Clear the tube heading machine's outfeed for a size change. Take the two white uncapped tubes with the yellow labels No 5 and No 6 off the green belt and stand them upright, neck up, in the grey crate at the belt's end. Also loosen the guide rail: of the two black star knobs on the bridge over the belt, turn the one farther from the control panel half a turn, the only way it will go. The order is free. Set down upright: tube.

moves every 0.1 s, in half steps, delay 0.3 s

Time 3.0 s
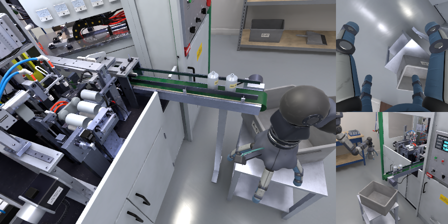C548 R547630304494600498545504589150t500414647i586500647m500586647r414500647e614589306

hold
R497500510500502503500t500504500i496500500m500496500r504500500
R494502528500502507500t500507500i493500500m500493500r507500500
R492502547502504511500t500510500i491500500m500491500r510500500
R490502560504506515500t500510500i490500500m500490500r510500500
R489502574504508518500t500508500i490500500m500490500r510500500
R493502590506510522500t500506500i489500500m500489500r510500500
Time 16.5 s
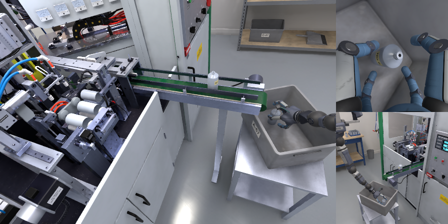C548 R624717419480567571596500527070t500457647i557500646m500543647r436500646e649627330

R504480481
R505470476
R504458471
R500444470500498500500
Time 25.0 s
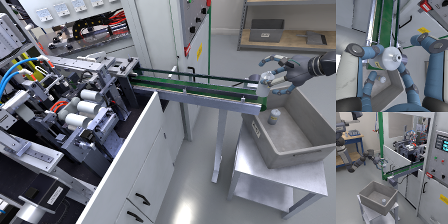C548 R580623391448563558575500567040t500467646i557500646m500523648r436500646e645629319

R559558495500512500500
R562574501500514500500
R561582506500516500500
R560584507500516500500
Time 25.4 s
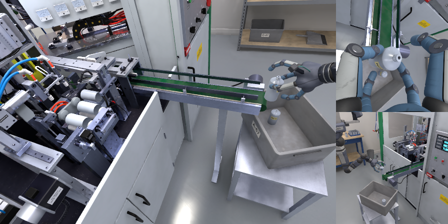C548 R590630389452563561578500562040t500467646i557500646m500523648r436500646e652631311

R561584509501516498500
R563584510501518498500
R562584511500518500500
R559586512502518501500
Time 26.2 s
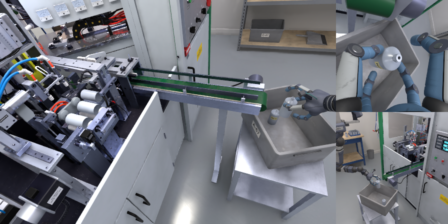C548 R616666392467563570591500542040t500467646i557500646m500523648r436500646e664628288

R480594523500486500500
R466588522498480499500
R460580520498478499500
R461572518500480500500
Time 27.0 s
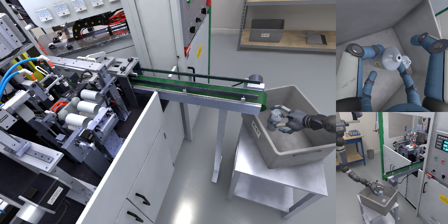C548 R611704400458563566584499554040t500467646i557500646m500523648r436500646e656631303

R500532500
R499524502
R500518500
R501512498
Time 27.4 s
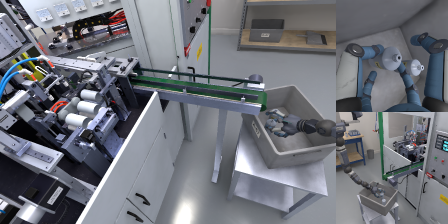C548 R609714401455563564582500557040t500467646i557500646m500523648r436500646e653631313

R501508498
hold
Rt500502500m500495498
R500500500t500503501m500492497
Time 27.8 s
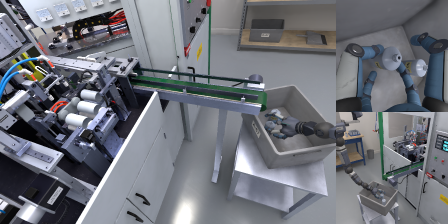C548 R609717401455563563582500558040t500467646i557500646m500523648r436500646e653630317

Rt500493500m500508499
Rt500488499m500507499
Rt500487497
Rt500493499m500509500
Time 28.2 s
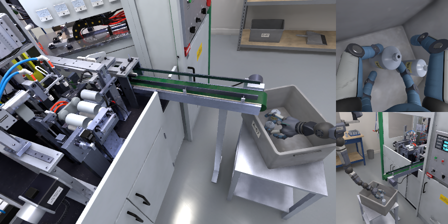C548 R609717401455563563582500558042t500465648i557500646m500523648r436500646e652630317

Rt500501500m500510500
Rm500511500
Rt500503501m500508500
hold
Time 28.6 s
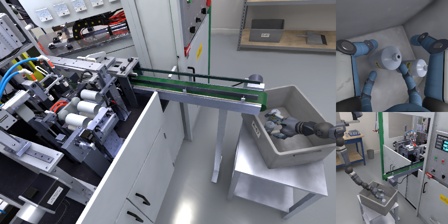C548 R609717401455563563582500558064t500453646i557500646m500533647r436500646e652630318

hold
hold
R505492494
R508484486
R514474478
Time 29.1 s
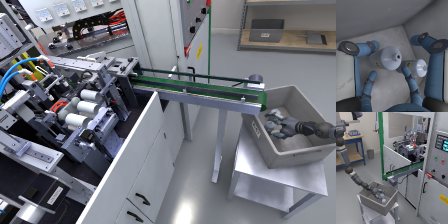C548 R609717401455563563582500558070t500457647i557500646m500542647r436500646e652630318

R515464476500502500500
R513448472500504500500
R506434472500504500500
R496420479500506500500
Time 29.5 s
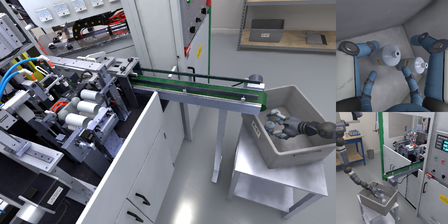C548 R610714399455563563582500558070t500457647i557500646m500543647r436500646e654631311

R485410486501508498500
R477402488501506498500
R475398486500504500500
R472398491
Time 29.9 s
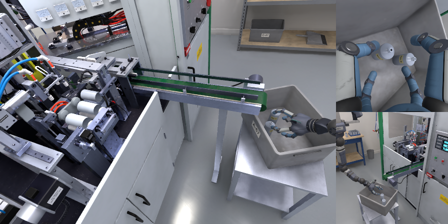C548 R612700393458564564584500555070t500457647i557500646m500543647r436500646e657630297

R468400496
R466400499500496500500
R462400501500492500500
R460402503500490500500
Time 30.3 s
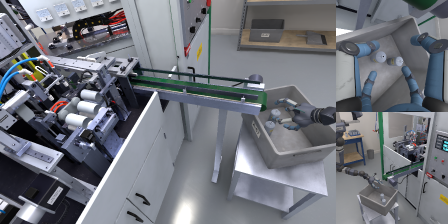C548 R607679390460564566585500552070t500457647i557500646m500543647r436500646e663629291

R458402503500490500500
R456404505498490499500
R454404505498490499500
R452408507500490500500
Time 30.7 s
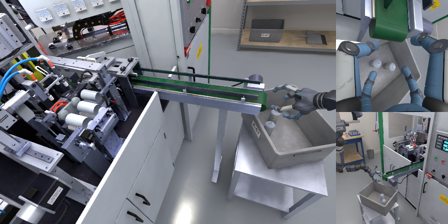C548 R599657390457564564583500556070t500457647i557500646m500543647r436500646e663630296

R452414507500490500500
R455422506498492499500
R458430506498494499500
R465440504498494499500
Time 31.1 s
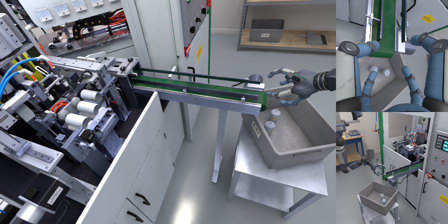C548 R589636391453565560579500562070t500457647i557500646m500543647r436500646e654631308

R470450503500494500500
R475458504500496500500
R480468503500496500500
R488482503
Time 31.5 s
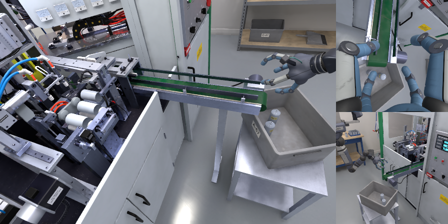C548 R581621392450566557575500566070t500457647i557500646m500543647r436500646e642629322

hold
hold
hold
B502500500
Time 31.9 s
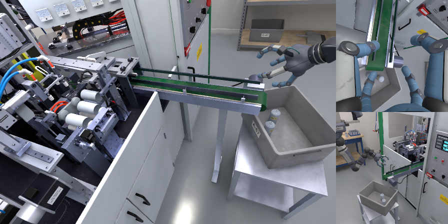C548 R576614392449566556573500568070t500457647i557500646m500543647r436500646e636626328

B508499500
B516499500
B525498500
B533497500
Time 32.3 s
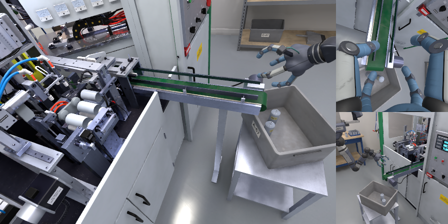C548 R576614392449566556573500568070t500457647i557500646m500543647r436500646e636626328

R499498502 B541496500
B548496500
B554496500
B559496500
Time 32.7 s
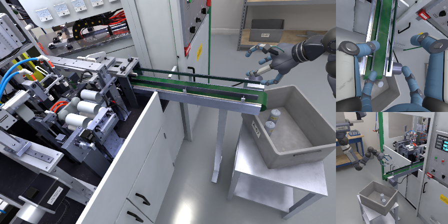C548 R565614398449565556573500568070t500457647i557500646m500543647r436500646e627626332

B563495500
B566494500
B569494500
B570494500
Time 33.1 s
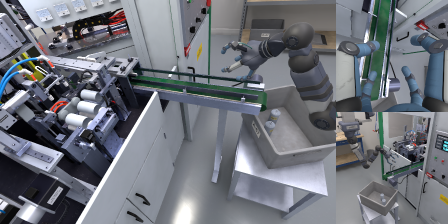C548 R544614408449565556573500568070t500457647i557500646m500543647r436500646e606626342

B570494500
B569494500
B568495500
B565495500
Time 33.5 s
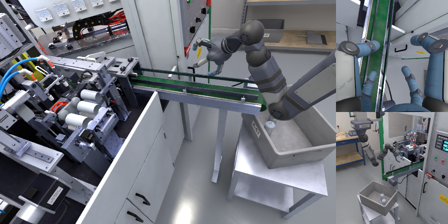C548 R516614421449565556573500568070t500457647i557500646m500543647r436500646e580626355

B561495500
B555495500
B550496500
B543497500
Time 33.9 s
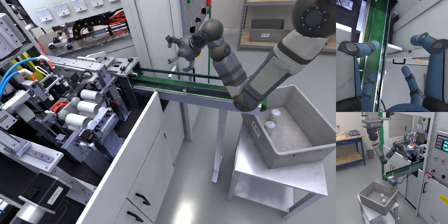C548 R490614434449565556573500568070t500457647i557500646m500543647r436500646e553626368

B536497500
B528497500
B520498500
B511499500
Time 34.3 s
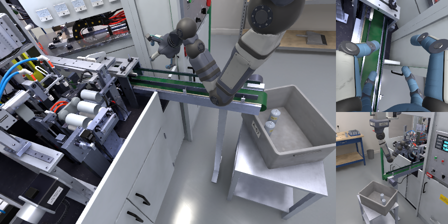C548 R471614443449565556573500568070t500457647i557500646m500543647r436500646e533626377

hold
hold
hold
hold
